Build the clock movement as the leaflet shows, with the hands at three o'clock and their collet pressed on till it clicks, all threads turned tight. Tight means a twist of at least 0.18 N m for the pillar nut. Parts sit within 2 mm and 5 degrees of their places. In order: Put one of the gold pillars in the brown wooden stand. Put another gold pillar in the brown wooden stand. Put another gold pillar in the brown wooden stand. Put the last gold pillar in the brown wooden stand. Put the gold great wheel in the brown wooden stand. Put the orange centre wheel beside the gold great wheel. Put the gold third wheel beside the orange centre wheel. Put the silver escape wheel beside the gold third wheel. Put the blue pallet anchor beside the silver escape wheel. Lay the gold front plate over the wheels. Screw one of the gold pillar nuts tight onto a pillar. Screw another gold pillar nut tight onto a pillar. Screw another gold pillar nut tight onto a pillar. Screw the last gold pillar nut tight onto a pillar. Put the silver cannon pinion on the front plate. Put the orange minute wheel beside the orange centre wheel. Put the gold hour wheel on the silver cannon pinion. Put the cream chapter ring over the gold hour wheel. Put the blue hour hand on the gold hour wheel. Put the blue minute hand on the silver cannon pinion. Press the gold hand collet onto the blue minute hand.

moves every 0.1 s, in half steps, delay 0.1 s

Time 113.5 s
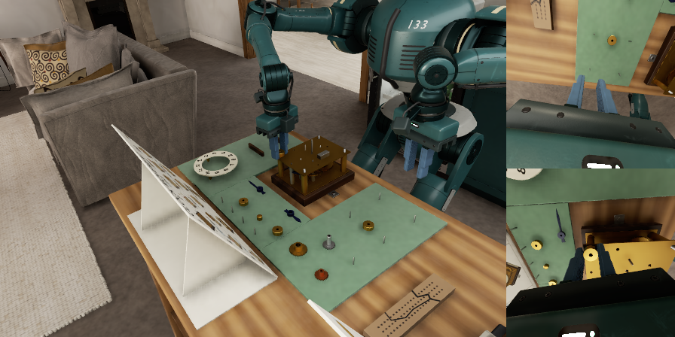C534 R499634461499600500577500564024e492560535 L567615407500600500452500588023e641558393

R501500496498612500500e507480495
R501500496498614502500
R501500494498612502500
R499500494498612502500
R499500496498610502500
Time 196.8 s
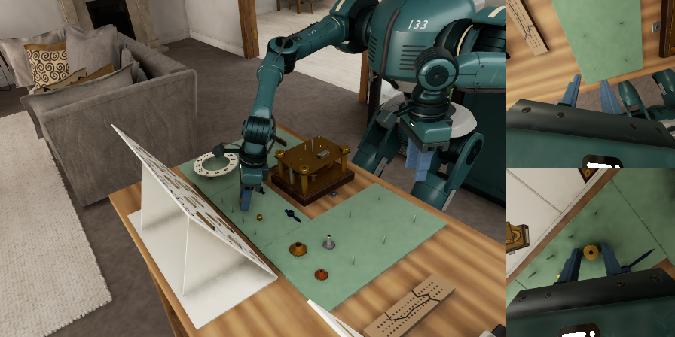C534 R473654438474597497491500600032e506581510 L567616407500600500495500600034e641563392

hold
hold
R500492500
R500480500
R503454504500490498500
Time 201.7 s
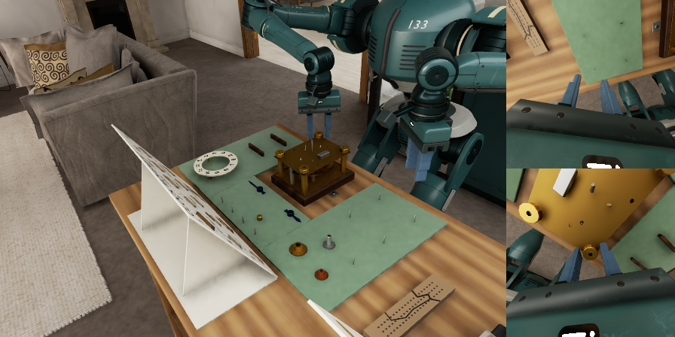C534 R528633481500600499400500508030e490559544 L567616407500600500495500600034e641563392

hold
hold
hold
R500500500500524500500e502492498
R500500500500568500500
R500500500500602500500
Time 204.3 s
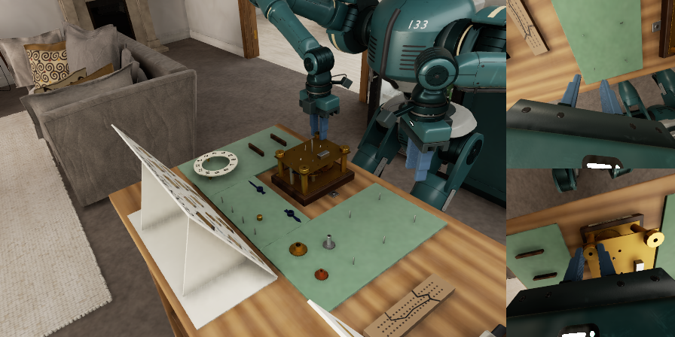C534 R528633481500600500549500413024e497542540 L567616407500600500495500600034e641563392

R498500498500614500500
R498500498500612502500
R498500498500614502500
R498500498500590500500
R498500498500546500500
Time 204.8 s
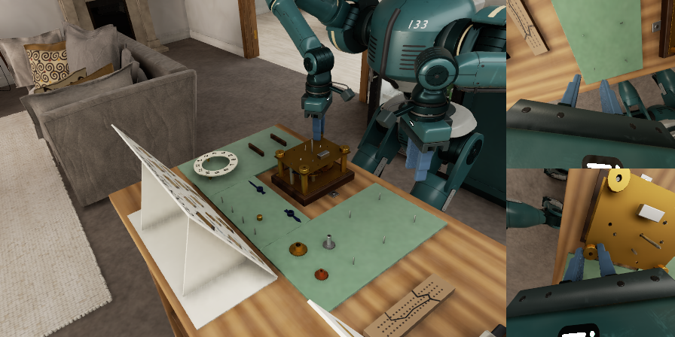C534 R528633481500600500460499408024e502535538 L567615407500600500495500600034e641563392

hold
hold
R498500498500498500510
hold
hold
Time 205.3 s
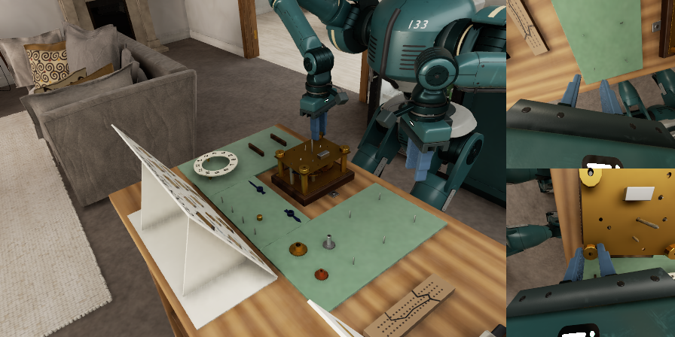C534 R528633481500600500434500425024e503534537 L567616407500600500495500600034e641563392

hold
R500500502500492500500
R500500502500456500500
R500500500500414500500
R500502500500394500500
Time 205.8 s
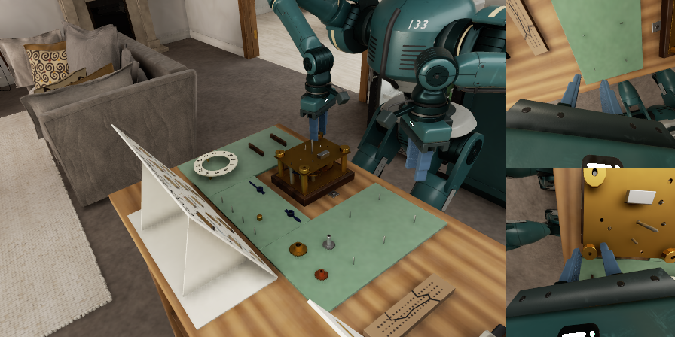C534 R528633481500600499444499417034e502535538 L567616407500600500495500600034e641563392

R500500500500390500500e485522508
R500500500500388500500
R500500500500388500500
R500500500500388500500
R500500500500388500500e487518504
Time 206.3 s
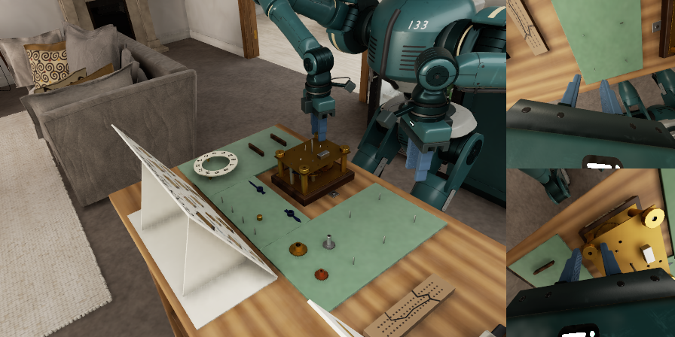C534 R528633481500600500539500408034e497541540 L567616407500600500495500600034e641564392

R500500500500390500500
R500500500498388500500
R500502500500388500500
R500500500500390500500e494516503
R500500500500390500500
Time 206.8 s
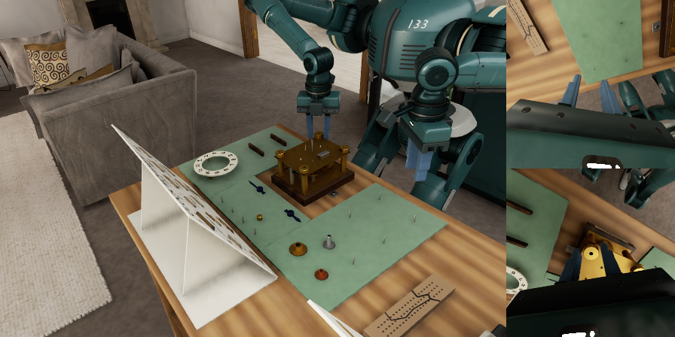C534 R528633481500600499599500484034e494547542 L566616407500600500495500600034e641563392

R500500500500388500500
R502500500500388500500
R500500500500390500500e496512501
R500500500500388500500
R500500500500390500500
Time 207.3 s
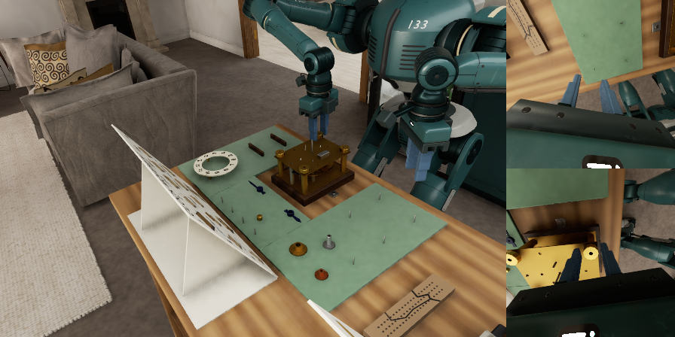C534 R528633481500600499567501574034e492551543 L566616407500600500495500600034e641563392

R500500500500388500500e496514501
R500502500502390500500
R500500500502388500500
R500500500500388500500e498510500
R500500500500390500500
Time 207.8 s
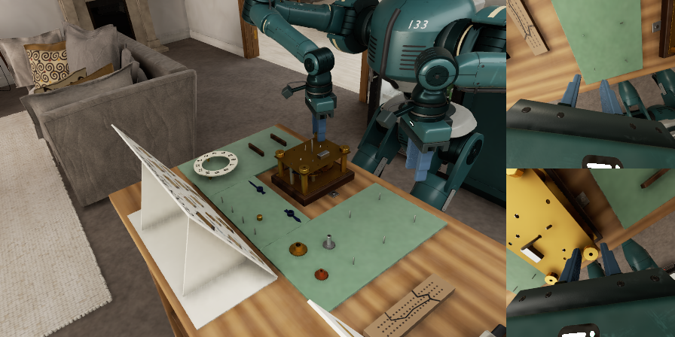C534 R528633481500600499472500596034e491555543 L567616407500600500495500600034e641563392

R500500500500390500500
R500500500500390500500
R500500500500396500500e498506502
R500502500500434500500
R500500500
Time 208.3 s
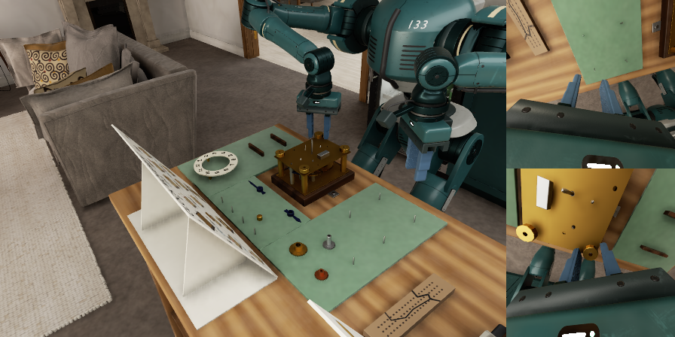C534 R528633481500600499405500530034e490558544 L566616407500600500495500600034e641563392

hold
hold
hold
R500500500500500500466
hold
hold
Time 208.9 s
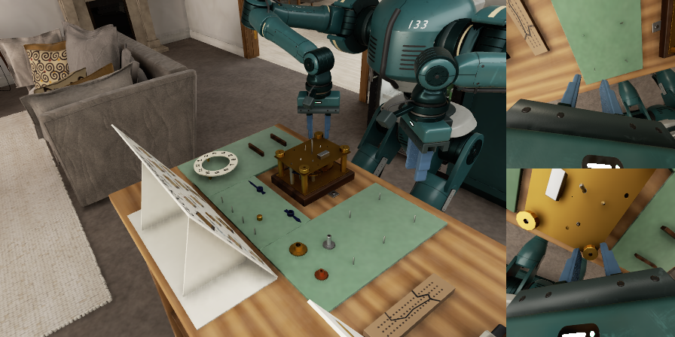C534 R528633481500600499402500519032e490558544 L567616407500600500495500600034e641563392

hold
R500500500500508500500
R500500500500544500500
R500500500500584500500
R500500500500606500500e504488497
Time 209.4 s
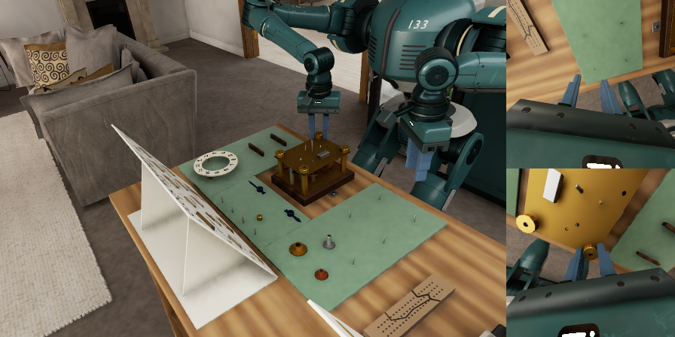C534 R528633481500600499405500531024e490558544 L567616407500600500495500600034e641563392

R500500500500610500500
R500500500500612500500
R500500500500612500500e504486497
R500500500500610500500
R500500500500612500500
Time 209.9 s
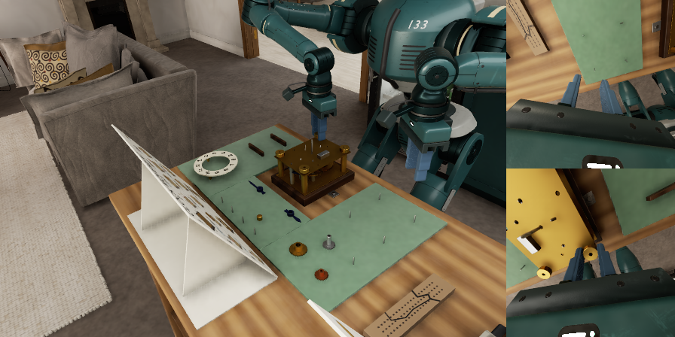C534 R528633481499600499473501596024e491555543 L566615407500600500495500600034e641563392

R500500500500612500500e506486497
R500500498500612500500
R500500498500610500500
R500500498500612500500e504486497
R500500498498612500500
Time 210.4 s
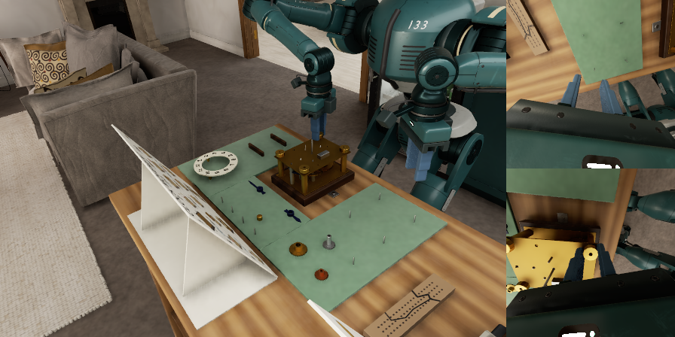C534 R528633481500600500568501574024e492552543 L567616407500600500495500600034e641564392

R500500498498612500500e508480497
R498500498500612500500
R498500498500612500500
R498500498500610500500
R498500498500612502500e511476493
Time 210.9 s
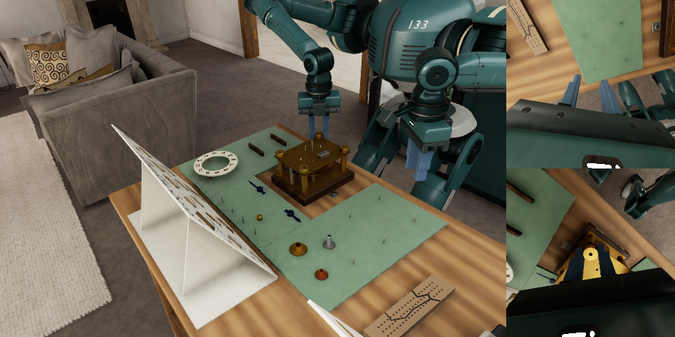C534 R528633481500600500598500483024e494547542 L567616407500600500495500600034e641563392

R498500498500610502500
R498500498500610502500
R498500498500612502500e515476494
R498500498500610500500
R498500498500610500500
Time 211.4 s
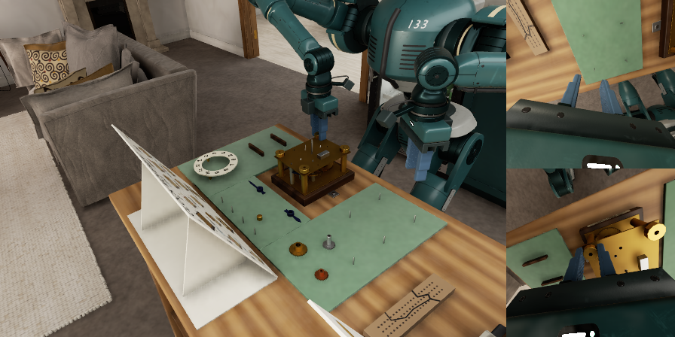C534 R528633481500600499537500407024e497542540 L567616407500600500495500600034e641563392

R498500498500612502500
R498500498500612502500e522468489
R498500500500606500500
R498500500500568500500
hold
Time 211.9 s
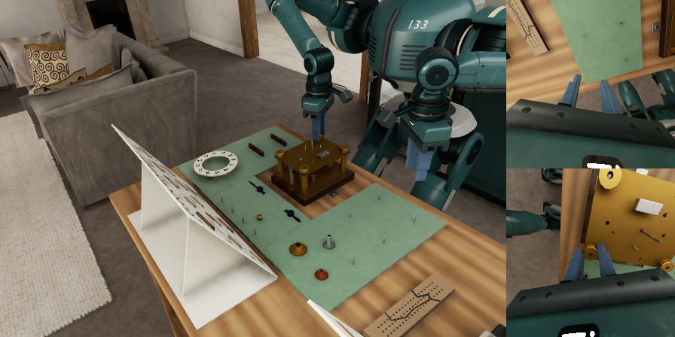C534 R528634481500600499443499418024e502535538 L567615407500600500495500600034e641563392

hold
hold
R498500500500500500510
hold
hold
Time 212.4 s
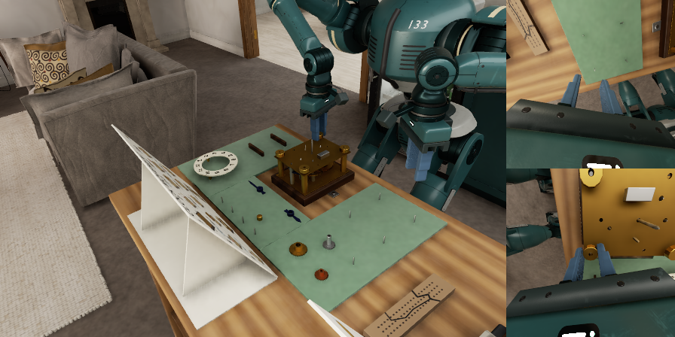C534 R528634481500600499434499425028e502535538 L567616407500600500495500600034e641563392

hold
R500500500500476502500
R500500500500432502500
R500500500500400500500
R500500500500390500500
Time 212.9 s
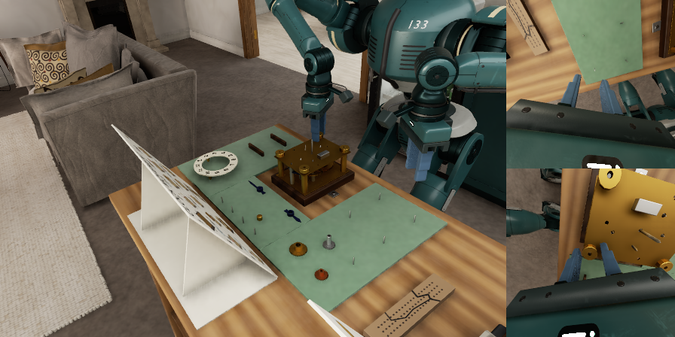C534 R528633481499600499461499408034e501536538 L567616407500600500495500600034e641563392

R500500500500390500500
R500502500500390500500e487520504
R500502500500390500500
R500500500500388500500
R502500500500388500500
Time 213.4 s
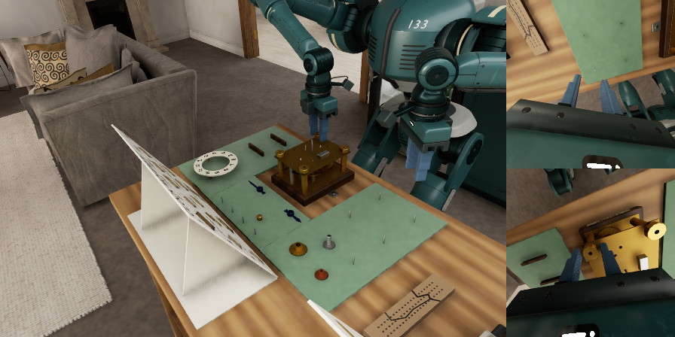C534 R528634481500600499547499412034e497542540 L566615407500600500495500600034e641563392

R500500500500390500500
R500500500500388500500e494516503
R500500500500388500500
R500500500500390500500
R500500500500390500500
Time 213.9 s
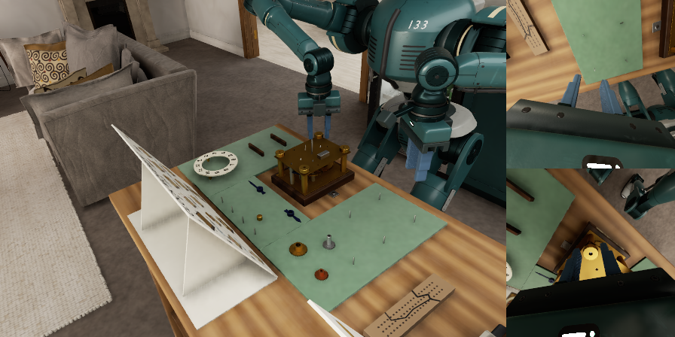C534 R528634481500600499600500504034e494548542 L567616407500600500495500600034e641563392

R500500500500390500500e496512499
R500500500500390500500
R500500500500390500500
R500502500500388500500
R500500500500388500500e496510503
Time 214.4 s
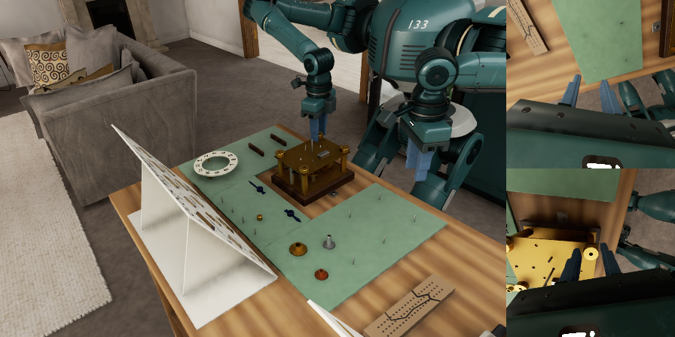C534 R528633481500600499550501586034e492552543 L567616407500600500495500600034e641563392

R500500500500390500500
R500500500500388500500
R500500500500388500500e496510503
R500500500500390500500
R500500500500390500500
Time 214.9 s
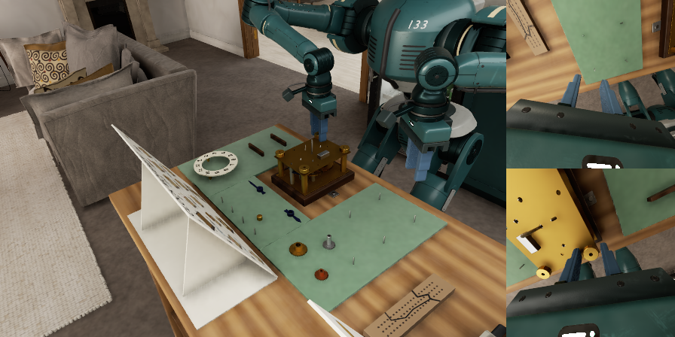C534 R528634481500600499463501593034e491556543 L566616407500600500495500600034e641563392

R500502500500388500500e498510500
R500500500500388500500
R500500500500412500500
R500500500500456500500
hold
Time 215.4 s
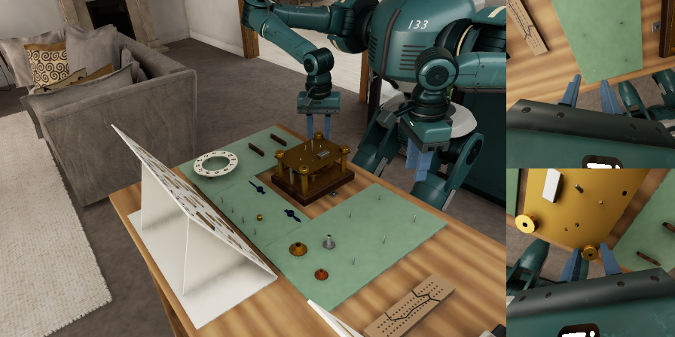C534 R528634481500600499402500521034e490558544 L567616407500600500495500600034e641563392

hold
R500500500500500500466
hold
hold
hold
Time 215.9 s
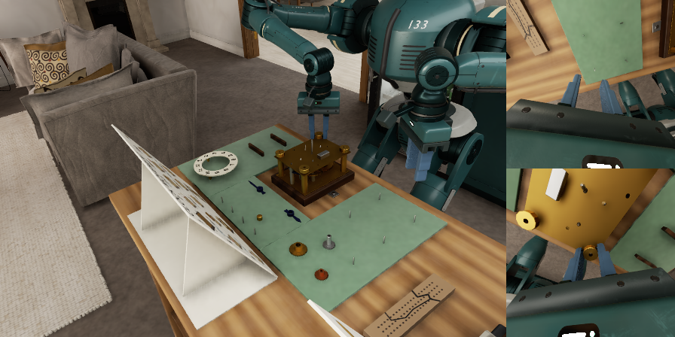C534 R528634481500600499402500519024e490559544 L567616407500600500495500600034e641563392

R500500500500508502500
R500500500500546500500
R500500500500586500500e504488497
R500500500500606500500
R500500500500612500500
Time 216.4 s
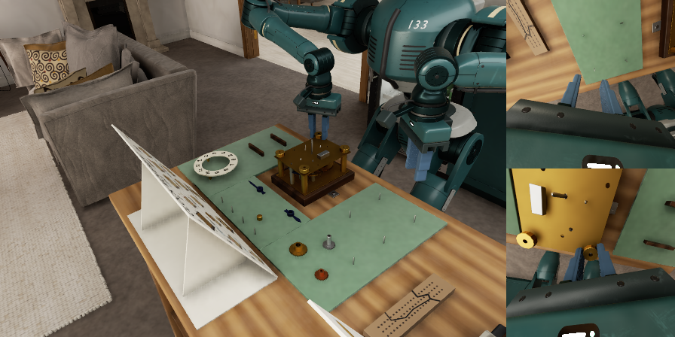C534 R528634481500600499412500548024e490558544 L566616407500600500495500600034e641563392

R500500500500612500500
R500500500500612500500e504486497
R500500500500612500500
R500500500500612500500
R500500500500610500500e504486499
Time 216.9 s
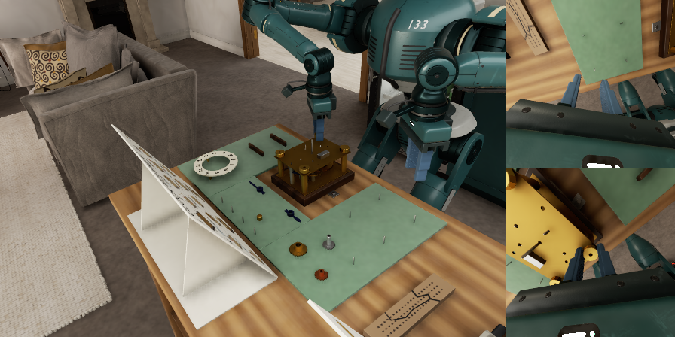C534 R528634481499600499505501600024e491555543 L567615407500600500495500600034e641563392

R500500498500610500500
R500500498500612500500
R500500498500612500500e506484497
R500500498498610500500
R500500498498610500500
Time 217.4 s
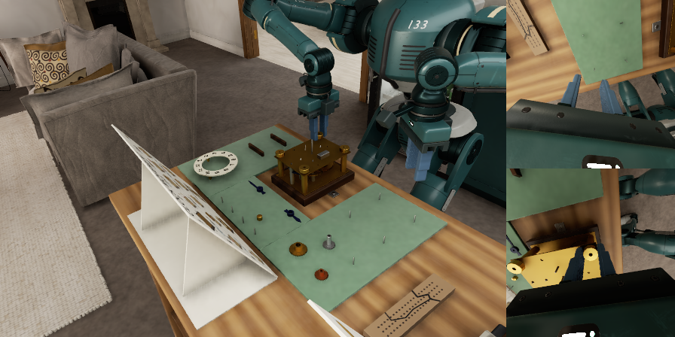C534 R528634481500600500587501550024e492551542 L567616407500600500495500600034e641563392

R500500498500610500500e507484495
R498500498500612500500
R498500498500612500500
R498500498500612500500e511478495
R498500498500612502500
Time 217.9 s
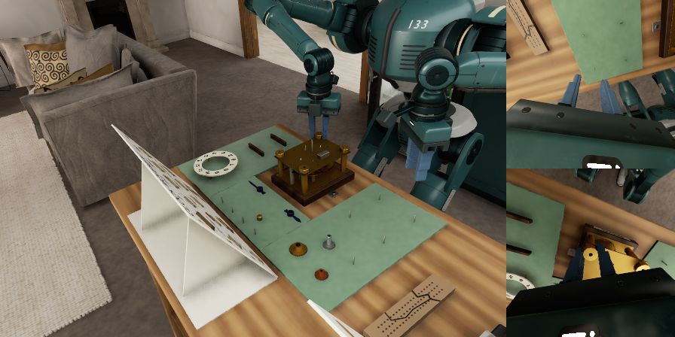C534 R528634481500600500588500453024e494547541 L567616407500600500495500600034e641563392

R498500498500610502500
R498500498500612502500
R498500498500612500500
R498500498500612500500e517472492
R496500498500612502500
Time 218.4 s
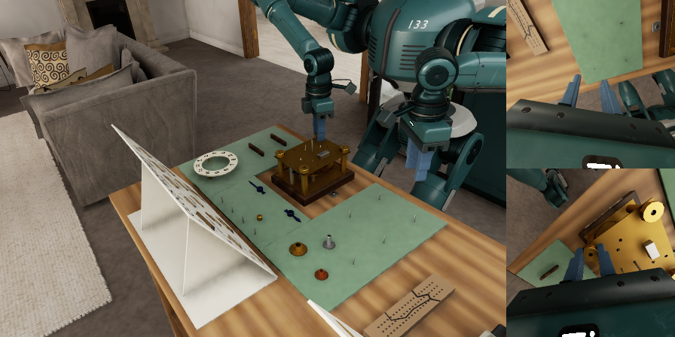C534 R528634481500600500508500400024e497542540 L567616407500600500495500600034e641563392

R496500499500612502500
R496500499500604500500
R498500500500568500500
hold
hold
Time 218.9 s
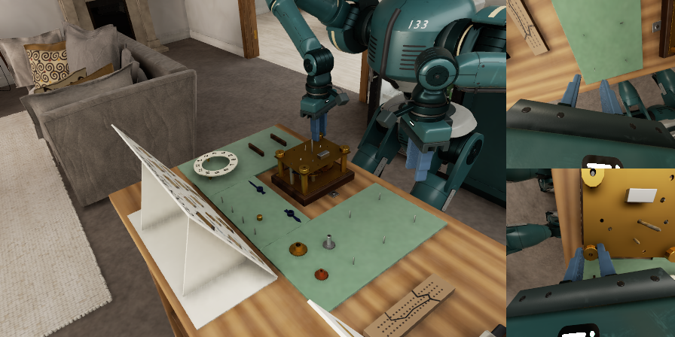C534 R528634481500600499435500424024e502536538 L567616407500600500495500600034e641563392

hold
R498500500500500502510
hold
hold
R500500500
R500500500500474500500
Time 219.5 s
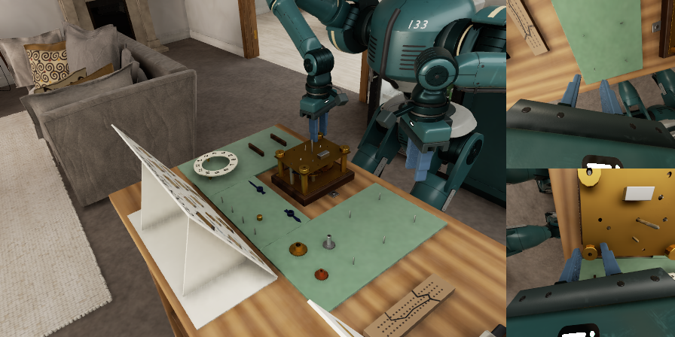C534 R528634481499600499434499425034e502535538 L566616407500600500495500600034e641563392

R500500500500432500500
R500500500500402500500
R500500500500392500500
R500500500502388500500
R500500500500388500500e487520506
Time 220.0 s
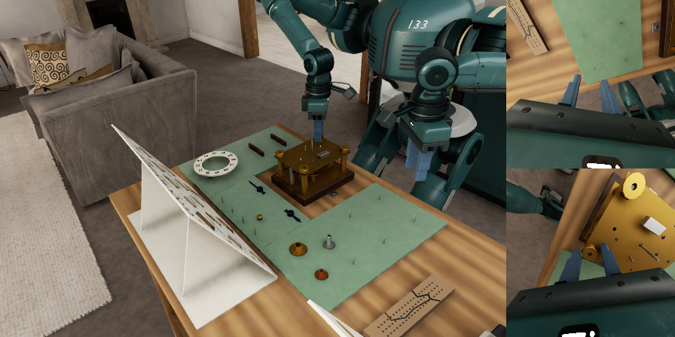C534 R528634481500600499489499401034e498540539 L566616407500600500495500600034e641563392

R500502500500390500500
R500500500500388500500
R500500500500390500500
R500500500500390500500
R500500500500390500500e494514503
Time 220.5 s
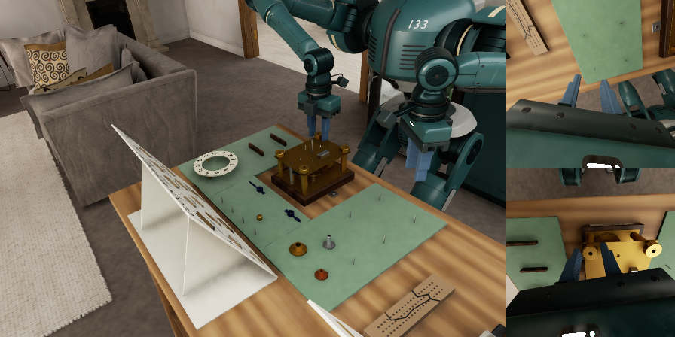C534 R528634481500600499578500438034e495546541 L566616407500600500495500600034e641563392

R500500500500390500500
R500500500500388500500
R500502500500388500500
R500502500500390500500e493512505
R500500500500390500500
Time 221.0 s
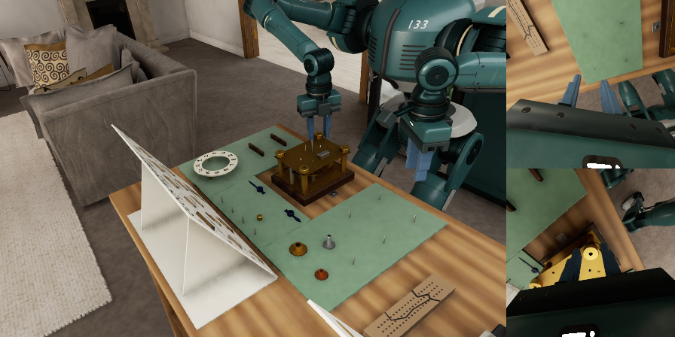C534 R528634481500600499594501533034e493551542 L567616407500600500495500600034e641563392

R500498500500388500500
R500500500500388500500
R500500500500390500500e496510503
R500500500500390500500
R500500500500388500500
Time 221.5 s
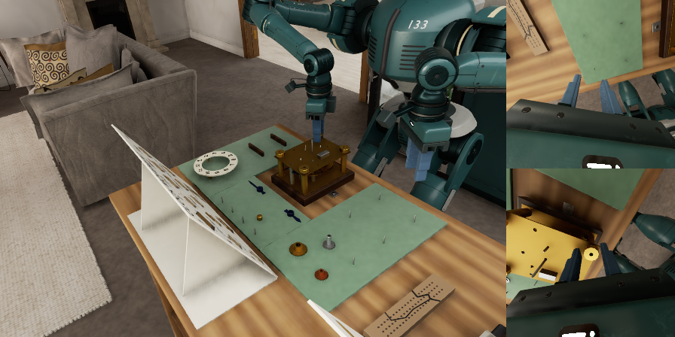C534 R528634481500600499524501597034e491554543 L566616407500600500495500600034e641563392

R500502500502388500500e496512499
R500502500502390500500
R500500500500388500500e498506502
R500500500500390500500
R500500500500388500500
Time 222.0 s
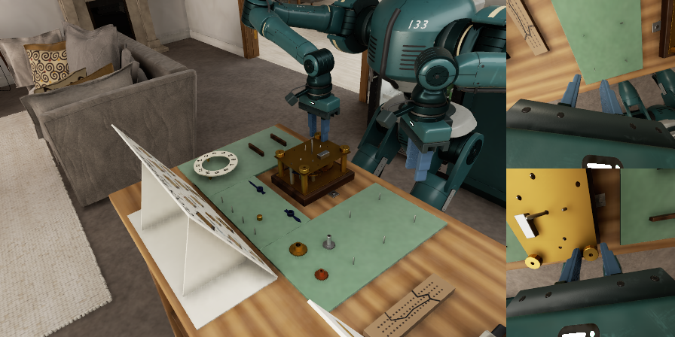C534 R528634481500600500438500578034e490557543 L567616407500600500495500600034e641563392

R500500500500412500500
R500500500500456500500
R500500500500488500500
hold
R500500500
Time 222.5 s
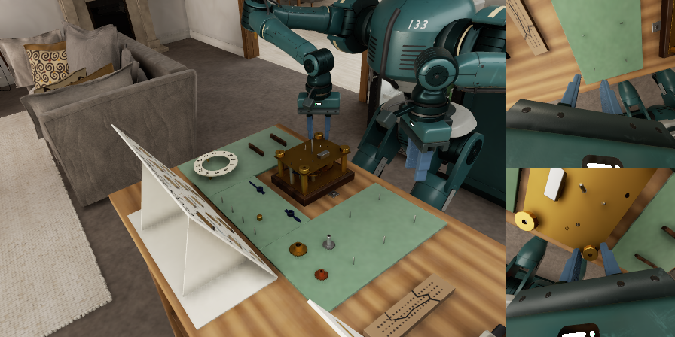C534 R528634481500600499402500519034e490559544 L567616407500600500495500600034e641563392

R500500500500500500466
hold
hold
hold
hold
hold
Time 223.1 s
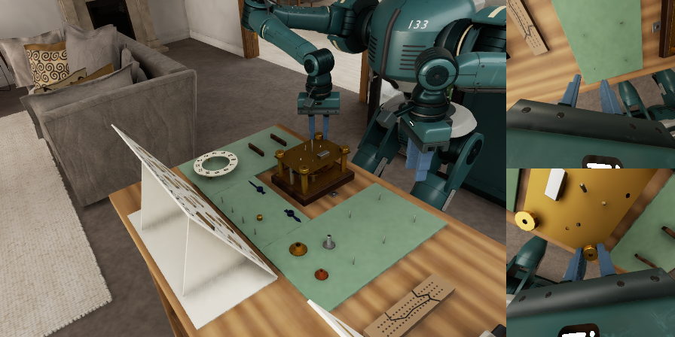C534 R528634481500600499402500519024e490559544 L567616407500600500495500600034e641563392

R500500500500526500500e502490498
R500500500500570500500
R500500500500600500500
R500500500500612500500
R500500500500612500500e504486499
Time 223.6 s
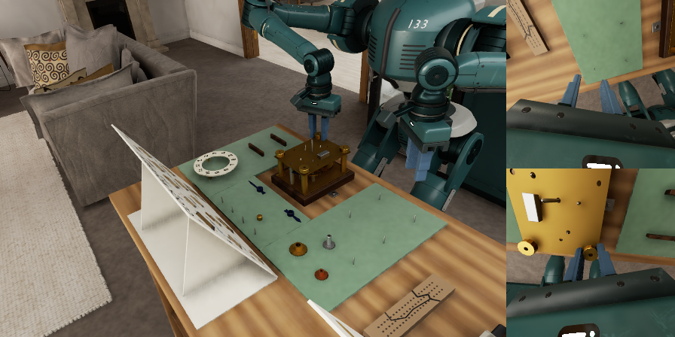C534 R528634481500600499425500566024e490558543 L566616407500600500495500600034e641563392

R500500500500612500500
R500500500500612500500
R500500500500612500500
R500498500500614500500e506482497
R500498498500614500500
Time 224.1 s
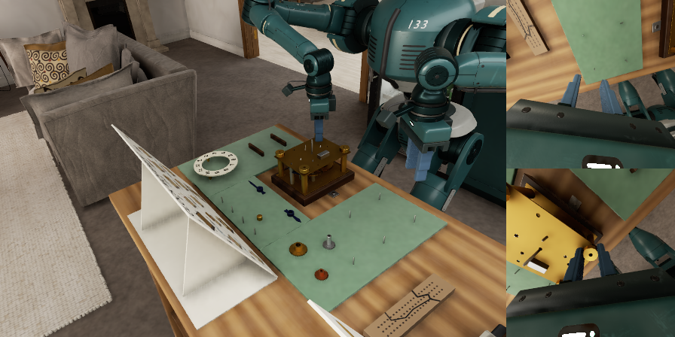C534 R528634481500600499517501599024e491555543 L567616407500600500495500600034e641563392

R500498498500614500500
R500498498500614500500
R500498498500614500500e509482495
R500498498500612500500
R500498498500614500500
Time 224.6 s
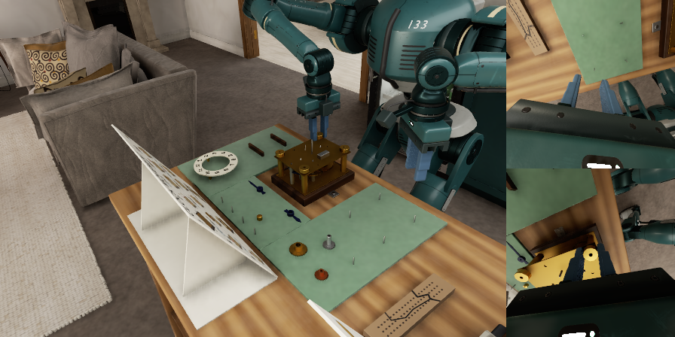C534 R528634481500600499593500536024e492551542 L567616407500600500495500600034e641563392

R498498498500614500500
R498498498500614500500e511478493
R498498498500614502500
R498498498500614502500
R498498498500616500500
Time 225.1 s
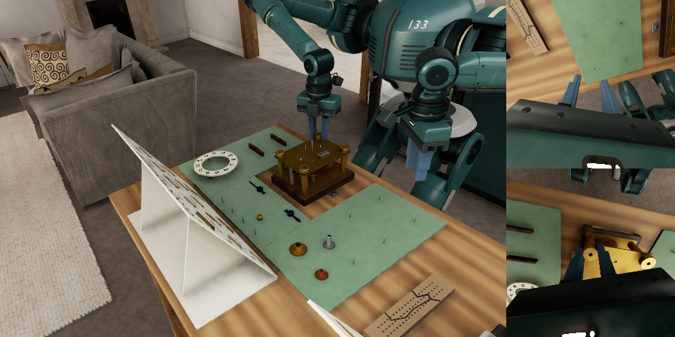C534 R528634481500600499585500448024e495546541 L567615407500600500495500600034e641563392

R498498500500616500500
R500498500500616500500e515474492
R502498500500616500500
R500498500500616500500
R500498498500590500500
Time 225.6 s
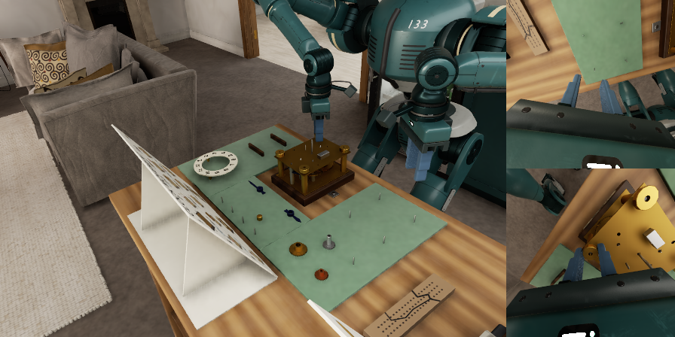C534 R528634481500600499489499401025e498541539 L566616407500600500495500600034e641563392

R500498498500546500500
hold
hold
hold
R500500498500502500510 L500500500500500500494
hold
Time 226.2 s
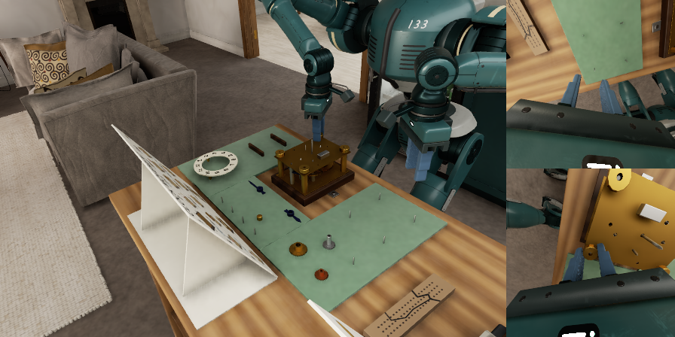C534 R528634481500600499460499408024e499538539 L567616407500600500495500600034e641563392

hold
hold
R500492502 L484506498500494500500
R500476502 L457514492500484500500
R493462505500480500500 L431524487500472500500
